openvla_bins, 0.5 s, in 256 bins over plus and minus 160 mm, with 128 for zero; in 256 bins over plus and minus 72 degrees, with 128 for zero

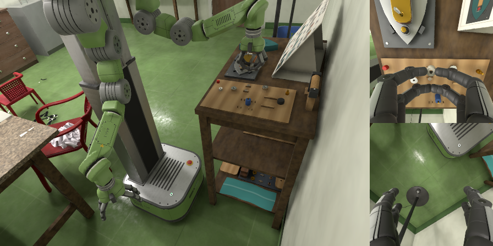R -249 320 883, 14 73 67, 89 -39 24, 126, tips 18 -74 147, 18 74 147, -18 74 147, -18 -74 147. L 289 -236 986, 14 73 67, 88 21 -42, 11, tips 18 13 130, 18 -15 130, -18 -6 130, -18 6 130. Base. Camera 1483, -14 -73 -67

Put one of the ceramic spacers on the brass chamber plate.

128 128 128 128 128 128 255 128 128 128 128 128 128 128 128 128 128 128 128 122 72 191 125 116 117 0 128 128 128 128 128 128 128 128 128 128 128 128 128 128 128
